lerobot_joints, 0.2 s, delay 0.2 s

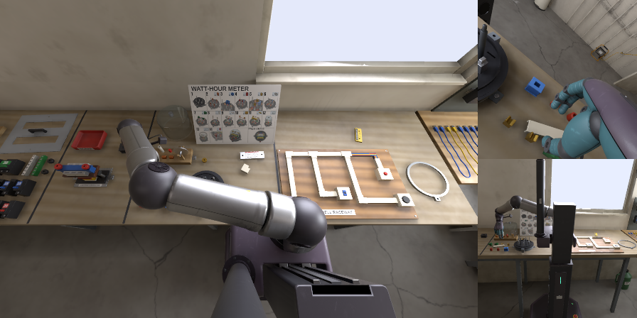R joints -79 75 -47 55 70 98 -148, 261 512 953, 0 -1 -100, -100 -8 0, 42, tips 15 18 125, 24 75 125, 6 75 126, -10 40 66, -22 39 60. Torso joints 793. Base. Head 0 63. Camera 4 158 1658, 45 0 -89, 0 -100 0
{"j1.pos": -79.4, "j2.pos": 74.9, "j3.pos": -46.7, "j4.pos": 55.1, "j5.pos": 69.5, "j6.pos": 98.4, "j7.pos": -148.3, "grip.pos": 44, "thumb_x.pos": 15.0, "thumb_y.pos": 17.9, "thumb_z.pos": 124.5, "index_x.pos": 23.8, "index_y.pos": 75.3, "index_z.pos": 125.3, "middle_x.pos": 6.5, "middle_y.pos": 75.1, "middle_z.pos": 125.6, "ring_x.pos": -9.7, "ring_y.pos": 39.8, "ring_z.pos": 66.4, "little_x.pos": -21.5, "little_y.pos": 39.2, "little_z.pos": 59.9, "t1.pos": 792.8, "forward.pos": 0.0, "left.pos": 0.0, "turn_left.pos": 0.0, "pan.pos": 0.0, "tilt.pos": 63.0}

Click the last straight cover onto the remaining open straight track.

{"j1.pos": -78.0, "j2.pos": 84.4, "j3.pos": -45.2, "j4.pos": 41.0, "j5.pos": 68.2, "j6.pos": 99.4, "j7.pos": -151.3, "grip.pos": 44, "thumb_x.pos": 15.0, "thumb_y.pos": 18.6, "thumb_z.pos": 124.8, "index_x.pos": 23.8, "index_y.pos": 75.1, "index_z.pos": 125.3, "middle_x.pos": 6.4, "middle_y.pos": 75.3, "middle_z.pos": 125.6, "ring_x.pos": -9.7, "ring_y.pos": 39.5, "ring_z.pos": 65.8, "little_x.pos": -21.4, "little_y.pos": 39.3, "little_z.pos": 59.8, "t1.pos": 792.9, "forward.pos": -0.1, "left.pos": -0.1, "turn_left.pos": 0.0, "pan.pos": -0.1, "tilt.pos": 62.8}
